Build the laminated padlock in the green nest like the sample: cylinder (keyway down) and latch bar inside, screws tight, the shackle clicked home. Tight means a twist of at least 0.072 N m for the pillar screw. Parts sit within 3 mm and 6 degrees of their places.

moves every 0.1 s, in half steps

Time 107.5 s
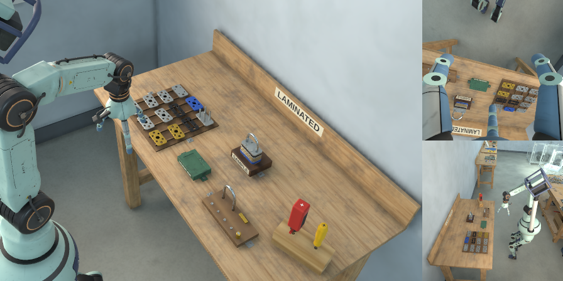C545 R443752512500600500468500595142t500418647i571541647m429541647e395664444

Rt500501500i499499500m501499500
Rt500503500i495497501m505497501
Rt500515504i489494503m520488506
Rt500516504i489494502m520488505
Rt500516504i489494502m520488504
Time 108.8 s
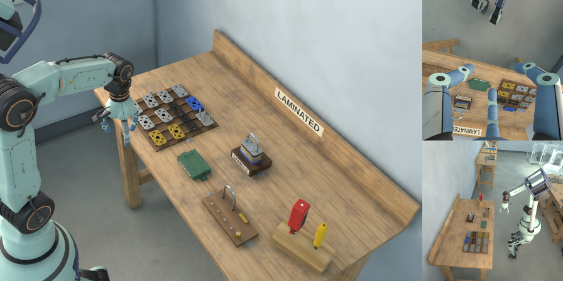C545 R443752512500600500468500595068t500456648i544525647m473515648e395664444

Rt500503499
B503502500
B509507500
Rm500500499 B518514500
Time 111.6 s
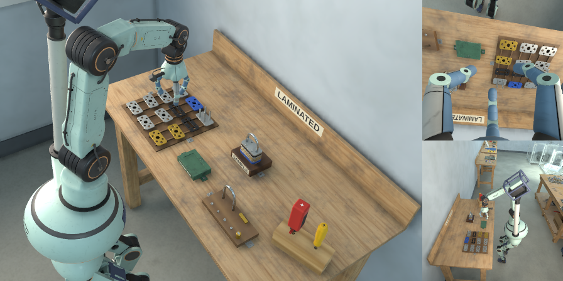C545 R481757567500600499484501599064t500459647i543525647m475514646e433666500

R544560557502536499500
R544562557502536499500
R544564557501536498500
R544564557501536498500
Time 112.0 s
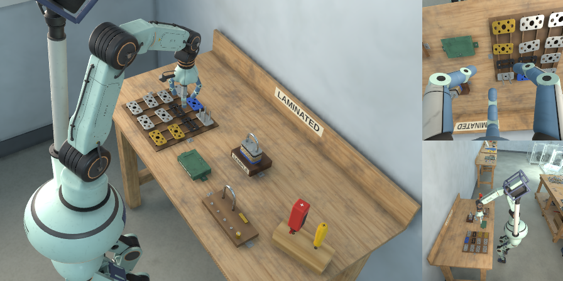C545 R491770579500600499510501599064t500459647i543525647m475514646e444672515

R546564556502536499500
R546564556500538500500
R546564558502538499500
R544564557502536499500
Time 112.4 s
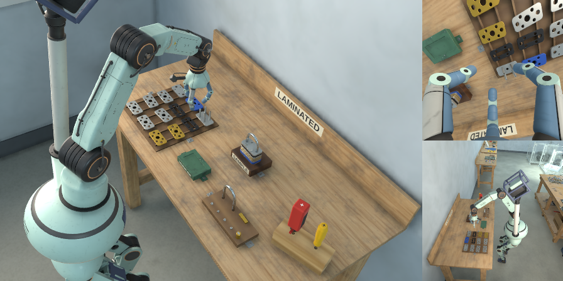C545 R501784591500600499537501593064t500459647i543525647m475514646e455682529

R543564555501534498500
R541562551501532498500
R538560548502530499500
R529554538502524499500
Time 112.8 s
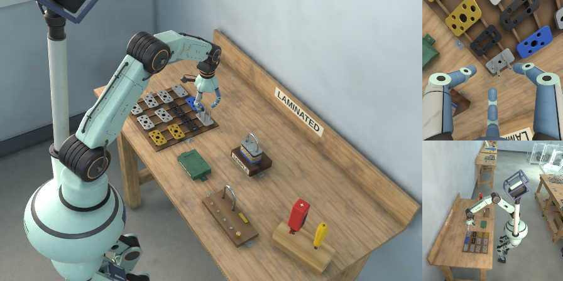C545 R510798602500600500559501581064t500459647i543525647m475514646e463695540

R522546527502518499500
R510526514
R503510505
R500500500499500498500
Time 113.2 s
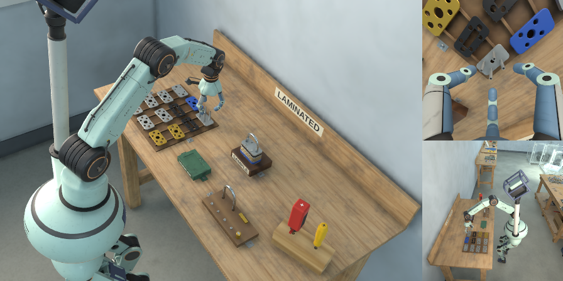C545 R513805606500600500565500576064t500459647i543525647m475514646e466701544

hold
hold
hold
R497520497
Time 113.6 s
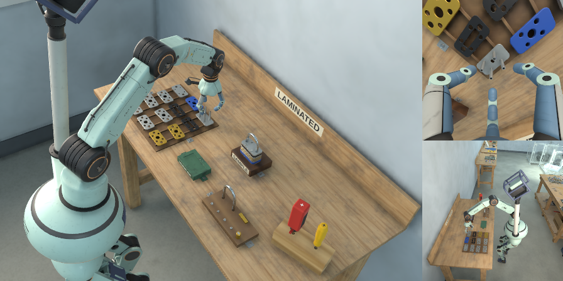C545 R513805606500600500565500576064t500459647i543525647m475514646e466701544

R497542495
R497546495
R499536498
R500518500
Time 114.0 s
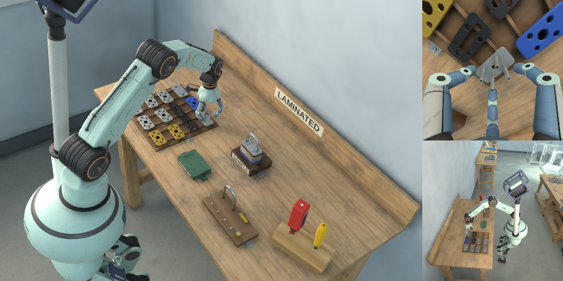C545 R512813605500600500565500576064t500459647i543525647m475514646e467704546

hold
R500500500
hold
Rt500505500i496498500m504498500
hold
Rt500505500i496498500m504498500
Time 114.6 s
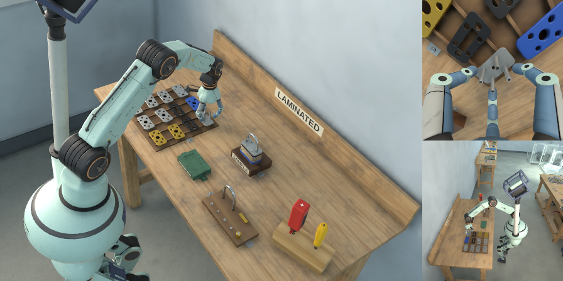C545 R512814605500600500565500576058t500462647i541524647m477513646e468704546

Rt500506500i496497500m504497500
Rt500506500i496497500m504497500
Rt500506500i496497500m504498500
Rt500503500i495498500m504498500
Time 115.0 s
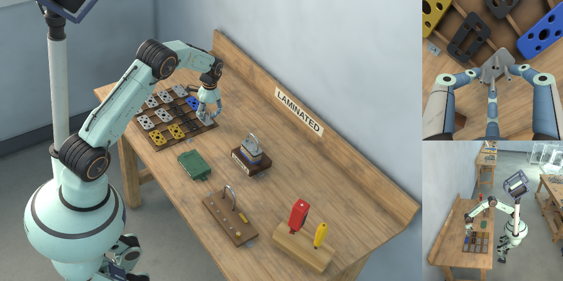C545 R512814605500600500565500576047t500469647i536521647m482510646e468704546

Rt500500499i495498500m504498500
Rt500503499i497499499m502498499
Rt500509498i491495498m508495496
Rt500514496i485491496m514492492
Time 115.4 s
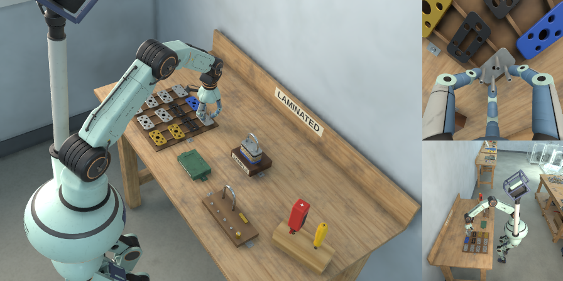C545 R512814605500600500565500576044t500470647i535520647m483509647e468704546

Rt500515495i483490495m516491491
Ri483490495
R500500500m516491491
hold
hold
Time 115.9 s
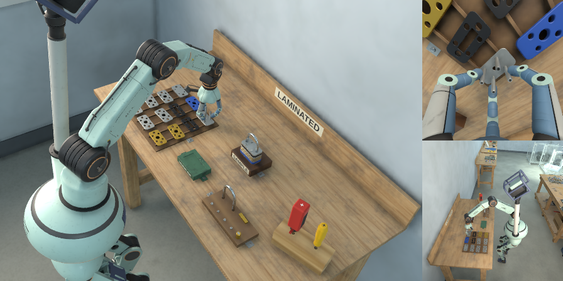C545 R512814605500600500565500576042t500471646i534519646m484510646e468704546

R497486482
R494474460
R491474434
R490480416
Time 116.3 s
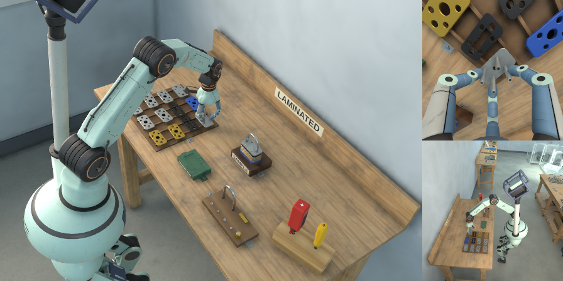C545 R511810597501600500565500576042t500471646i534519646m484510646e466698541

R487486404
R485490398
R486492392
R486492392
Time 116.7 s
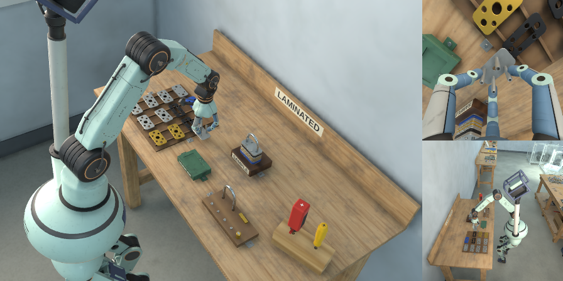C545 R508808575501600500565499576042t500471646i534519646m484510646e463687528

R486492392
R485492396
R486494400
R489500410
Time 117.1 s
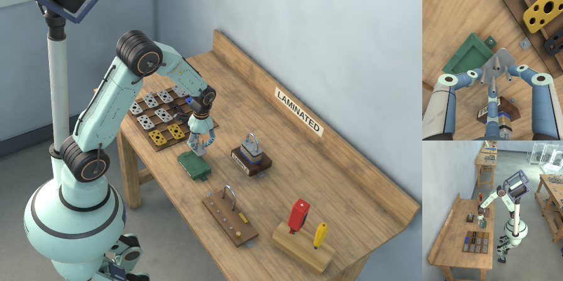C545 R505807555501600501565499576042t500471646i534519646m484510646e458679516

R491508428
R492514448
R495512472
hold
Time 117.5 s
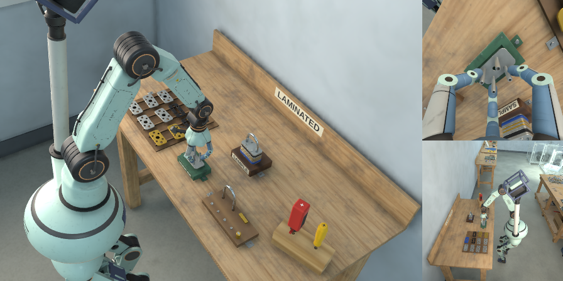C545 R502809541500600500565500576042t500471646i534519646m484510646e458677512

hold
hold
hold
R499504498500502500500
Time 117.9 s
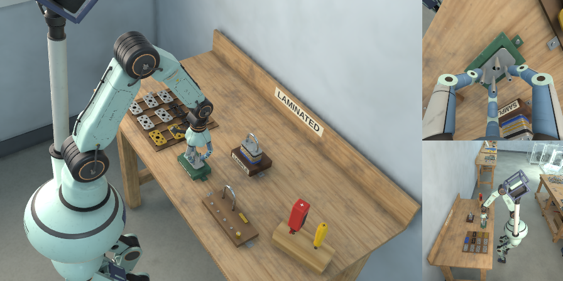C545 R502809541500600500565500576042t500471646i534519646m484510646e458677512

R499510498500504500500
R499512498
R499510498
R500506500t500513495i482492494m515490491
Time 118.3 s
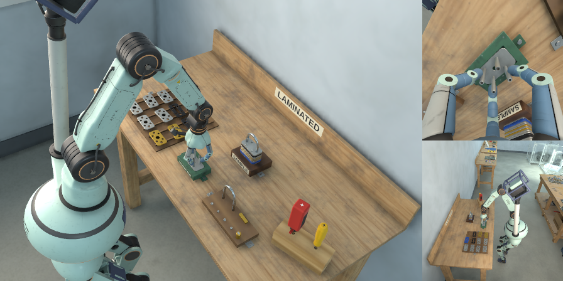C545 R502812540500600500567500575042t500471646i534519646m484510646e459678513

hold
R500500500
hold
Rt500492500i507504500m498501499
Ri508505501m496503500
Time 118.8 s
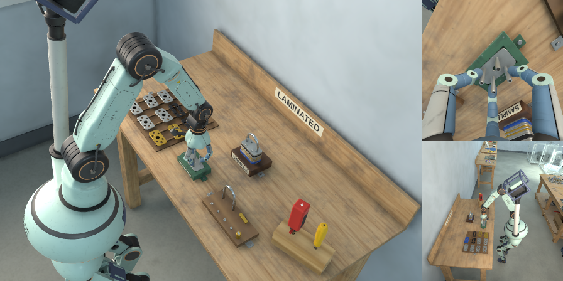C545 R502812540500600500566500575042t500471646i533520646m483509646e459678513

Rt500492500i509505501m493504502
Rt500493500i509505500m492505502
Rt500497500i509505500m492505502
Ri508504499m493504501
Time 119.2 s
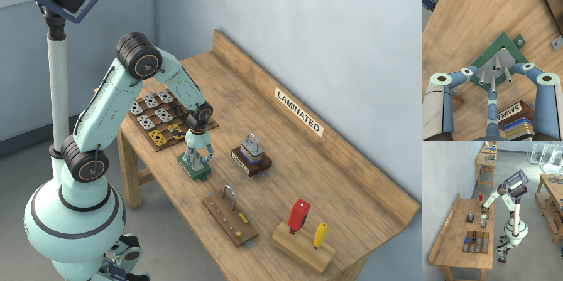C545 R502812540500600500566500575064t500461646i545526647m475514648e459678513

Ri506503500m493504501
Rm493504501
Rm493504500
Rm494504500
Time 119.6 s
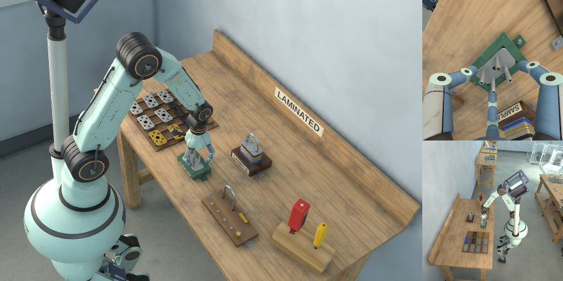C545 R502812540500600500566500575074t500461646i550529647m467519649e459678513

Rm494503500
Rm494504500
Rm494503500
R500498500t500499500m494503499
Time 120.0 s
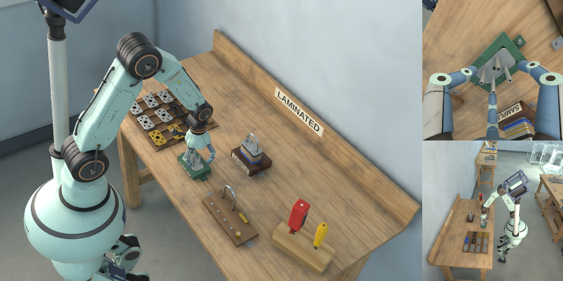C545 R502812540500600500566500575080t500461646i550529647m460523649e459678513

R501478502m495503499
R500458508m495503499
R496452526501502502500m494504499
R496456549501504502500m494504499
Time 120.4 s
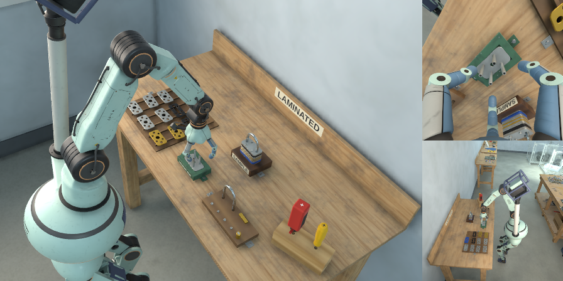C545 R502804543500600500567500574085t500460646i550529647m454526648e455675511

R495476576500508500500
R494498595500508500500
R494512601500508500500
R495514605500510500500
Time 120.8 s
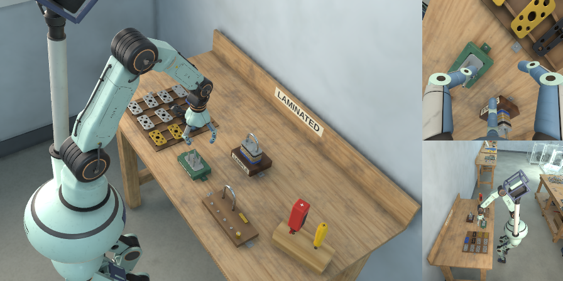C545 R501802561500600499571500570088t500460646i550529647m450529647e456678519

R494512603502510499500
R492512603502510499500
R494512601502508501500
R494512603502508501500
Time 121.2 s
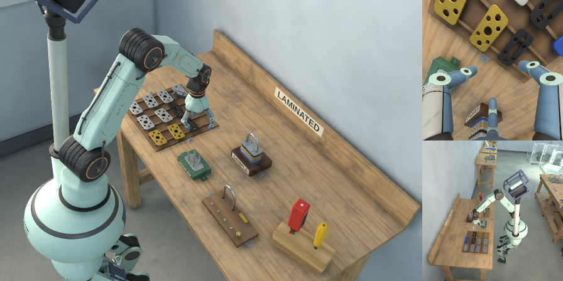C545 R500805581500600499576500565088t500460646i550529647m450529647e459686531

R494512603502510499500
R494512603502510499500
R494512603502508499500
R494512603502508499500
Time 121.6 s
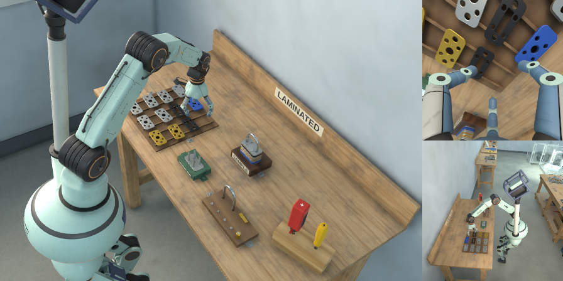C545 R499807604500600500580500560088t500460646i550529647m450529647e461697545

R494512601502508499500
R494514595502508499500
R495522576500506500500
R497526552500504500500
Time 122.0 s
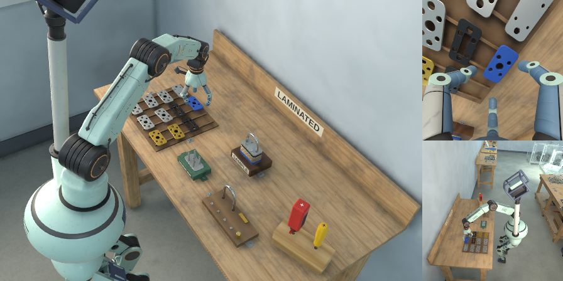C545 R498811626500600499584501555088t500460646i550529647m450529647e461712557

R499518527
R500506508502502499500
hold
hold
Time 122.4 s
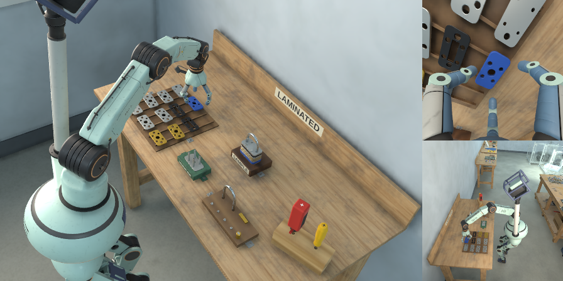C545 R498813630500600500585500553088t500460646i550529647m450529647e461716560

hold
R500514500
R498528501
R498530501
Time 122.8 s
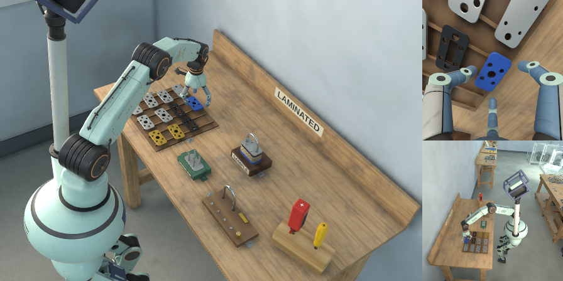C545 R498816630500600500585500553088t500460646i550529647m450529647e461717560

R500522500
R502512499
hold
hold
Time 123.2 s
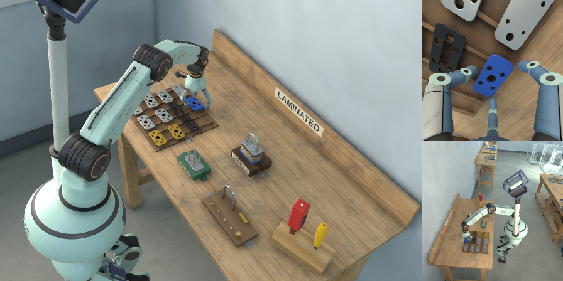C545 R498819630500600500585500553088t500460646i550529647m450529647e462718561

hold
Rt500505500i493496500m507496500
hold
Rt500505501
Rt500505501i496498500m503498500
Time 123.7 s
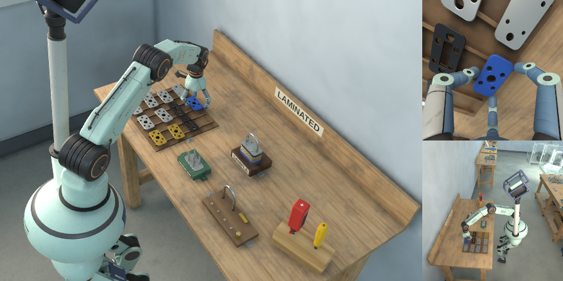C545 R498819630500600500585500553075t500465647i544526647m456525647e462718561

Rt500505500
hold
Rt500505499i498498500m502498500
Rt500507498i497497499m503497499
Rt500508498i496496499m504497499
Rt500509498i496495500m504496500
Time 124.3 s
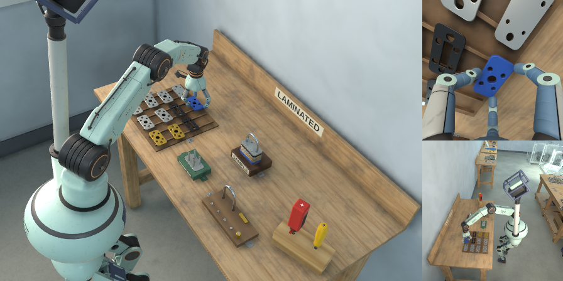C545 R498819630500600500585500553071t500469647i543526646m457526646e462718561

Ri496494500m505495500
Ri496493500
R499498498
R498482486
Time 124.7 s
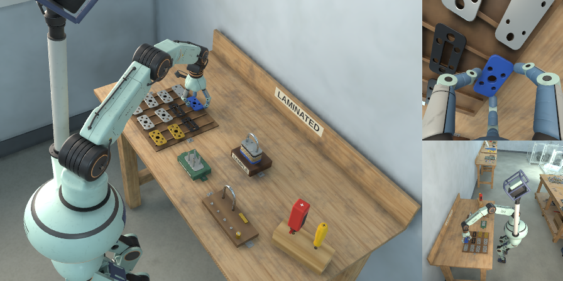C545 R498819629500600500585500553071t500470647i543525647m458526647e462718561

R501466471
R502464446
R504470420
R505476403
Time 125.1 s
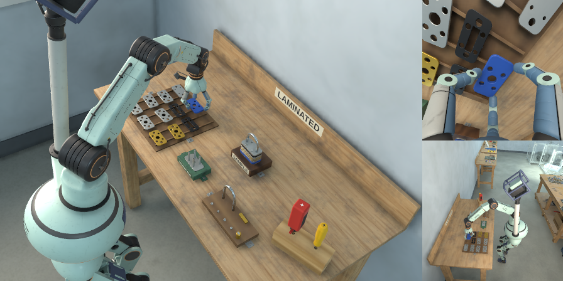C545 R498812616500600500584500554071t500470647i543525647m458526647e461706553

R503478396
R504478389
R504478389
R505478387
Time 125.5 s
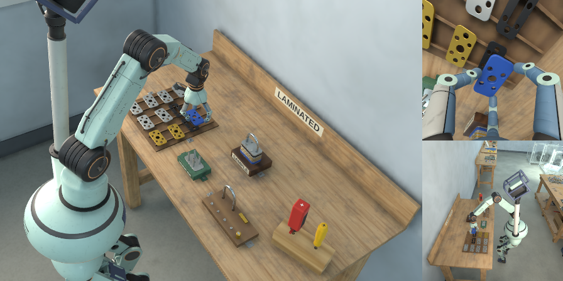C545 R499807592500600501584500554071t500470647i543525647m458526647e460691538

R504478389
R504478391
R504480389498502501500
R504480389
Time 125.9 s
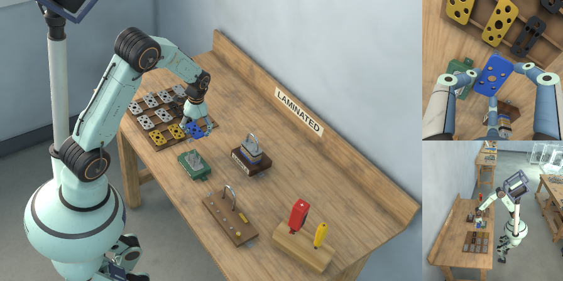C545 R499803568500600501585500553071t500470647i543525647m458526647e457681524

R504480391
R506484397
R506494405
R503510427
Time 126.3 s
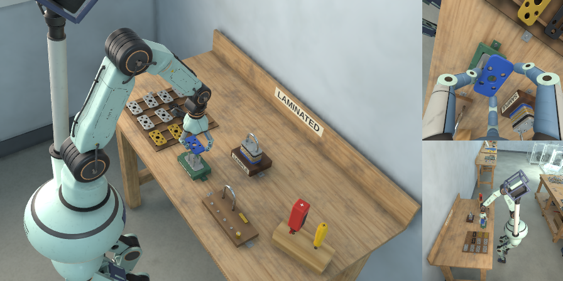C545 R500801547500600501585500553071t500470647i543525647m458526647e453674512

R502520452
R502516475
hold
R500502500
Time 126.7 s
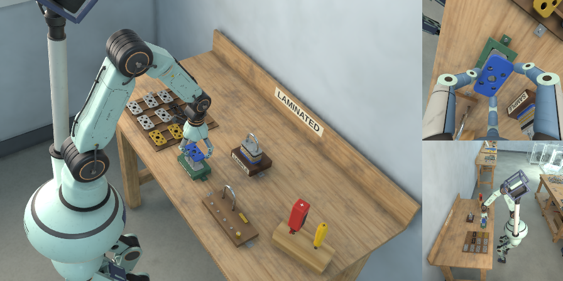C545 R500803542500600500585500553071t500470647i543525647m458526647e453674510

hold
hold
hold
R500504500500502500500
R502508499
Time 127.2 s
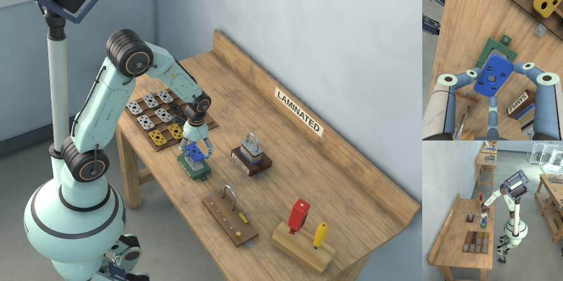C545 R500804542500600500585500552071t500470647i543525647m458526647e454675510

R502516499500502500500
R500522500
R500530500
R500538500
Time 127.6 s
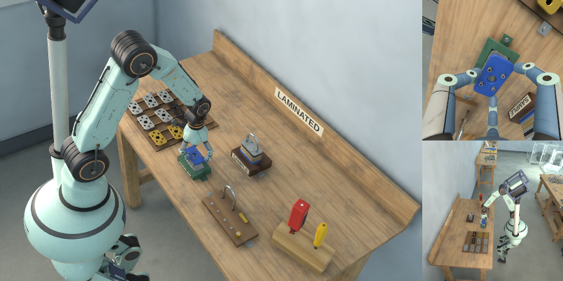C545 R500809542500600500586500552071t500470647i543525647m458526647e457677512

R500540500
R500536500
R500522500
hold
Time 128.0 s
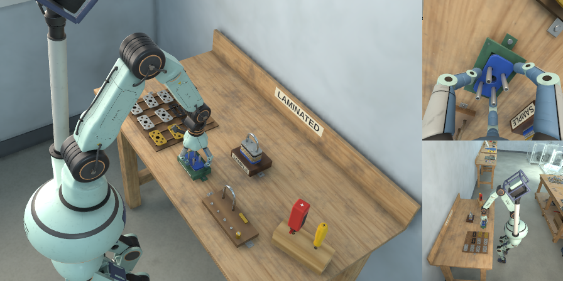C545 R500816542500600500586501552071t500469647i544525647m458526647e461680515

hold
hold
Rt500494500i506503500m494503500
Rt500495499i507504500m493504500
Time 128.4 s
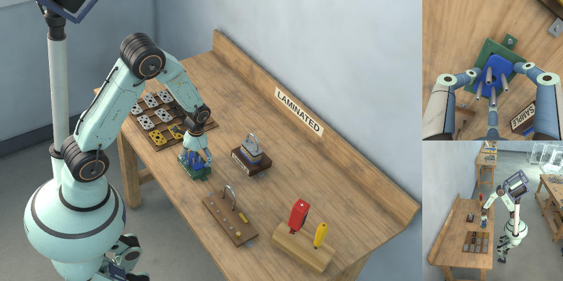C545 R500816542500600500586500552075t500467647i545525647m456526647e461680515

hold
Rt500495500m496503500
Rt500496500i500501500m499500500
Rt500498500i499500500m500499500
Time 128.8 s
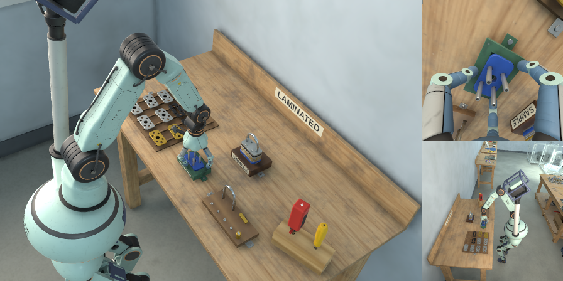C545 R500816542500600500586500552086t500461647i550528647m451529647e461680515

hold
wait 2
R498478501
R499454502
R494440510
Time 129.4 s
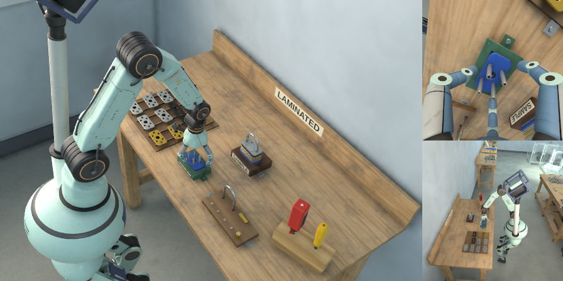C545 R500811542500600500586500552085t500462646i549528647m451529647e458677513

R487440522
R475458548500498500500
R463480572500496500500
R455500588500494500500
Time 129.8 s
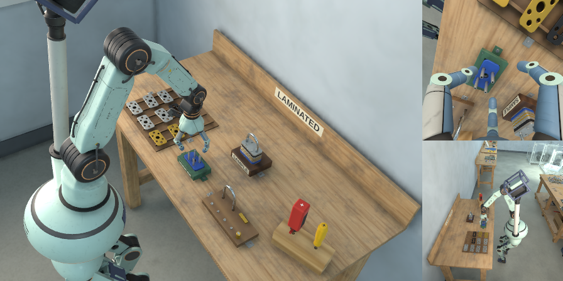C545 R495802552500600500585500553085t500462646i549528647m451529647e452674513

R450512594500494500500
R450516594500494500500
R450518594
R450518594502496501500
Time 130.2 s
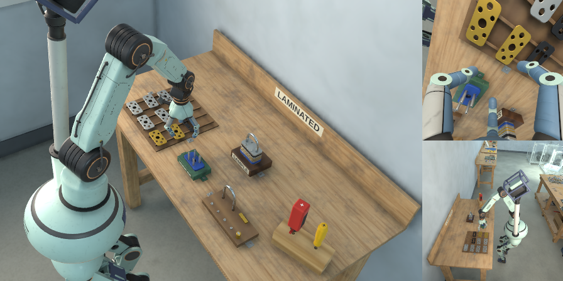C545 R485805573501600499583500556085t500462646i549528647m451528647e451678524

R450518594502494501500
R450516594502494501500
R450516594502494501500
R452518591
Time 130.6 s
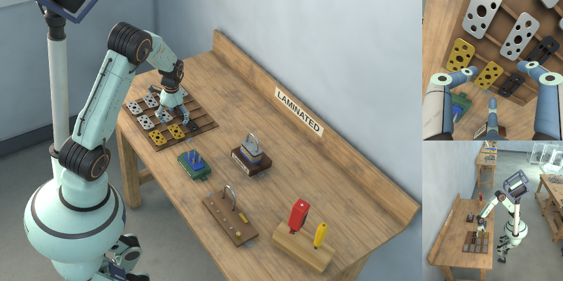C545 R474808593500600499580500560085t500462646i549528647m451528647e449684537

R455518587502496499500
R463524572502496499500
R474528548
R488520524501498502500
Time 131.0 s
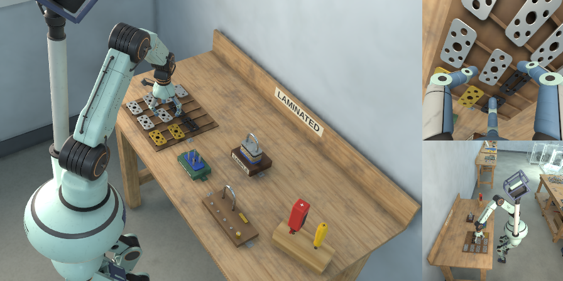C545 R466814609500600500579500561085t500462646i549528647m451528647e447692548

hold
hold
hold
hold
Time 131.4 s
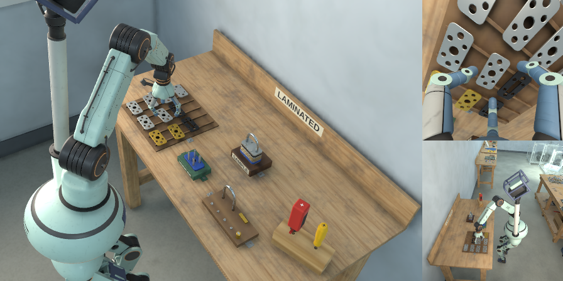C545 R466814610500600500579500562085t500462646i549528647m451528647e447692549

R500514500
R501528498
R501532498
R500524500
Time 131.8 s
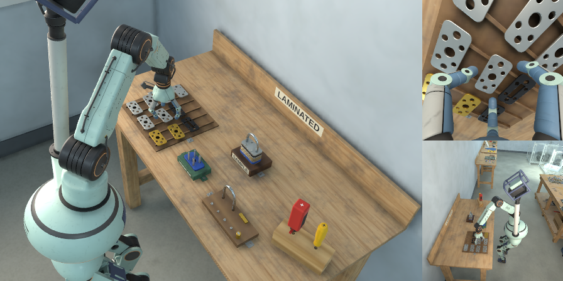C545 R466819610500600500579500562085t500462646i549528647m451528647e448695550

R500514500
hold
hold
hold
Rt500505500i493496500m507496500
